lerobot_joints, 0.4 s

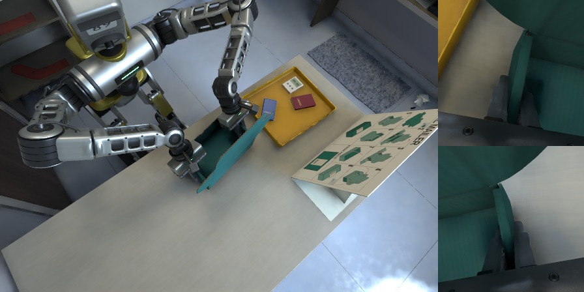R joints 130 21 -125 103 -88 58 79, 516 -81 45, 51 -1 -86, 0 -100 1, 9. L joints 120 37 -114 108 -97 68 72, 512 144 36, 48 1 -88, 0 -100 -1, 9. Torso joints 237. Base. Camera 685 -224 854, -23 31 -92, 73 68 5
{"right_j1.pos": 130.4, "right_j2.pos": 21.0, "right_j3.pos": -125.3, "right_j4.pos": 103.3, "right_j5.pos": -87.5, "right_j6.pos": 57.5, "right_j7.pos": 78.7, "right_grip.pos": 8, "left_j1.pos": 120.4, "left_j2.pos": 37.4, "left_j3.pos": -114.3, "left_j4.pos": 108.0, "left_j5.pos": -96.5, "left_j6.pos": 67.7, "left_j7.pos": 71.6, "left_grip.pos": 8, "t1.pos": 236.5, "forward.pos": 0.0, "left.pos": 0.0, "turn_left.pos": 0.0}

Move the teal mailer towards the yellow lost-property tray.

{"right_j1.pos": 129.9, "right_j2.pos": 20.9, "right_j3.pos": -125.5, "right_j4.pos": 103.6, "right_j5.pos": -88.4, "right_j6.pos": 56.9, "right_j7.pos": 79.0, "right_grip.pos": 4, "left_j1.pos": 120.0, "left_j2.pos": 37.5, "left_j3.pos": -114.2, "left_j4.pos": 108.0, "left_j5.pos": -96.6, "left_j6.pos": 67.3, "left_j7.pos": 71.7, "left_grip.pos": 22, "t1.pos": 236.6, "forward.pos": 0.0, "left.pos": 0.0, "turn_left.pos": 0.0}
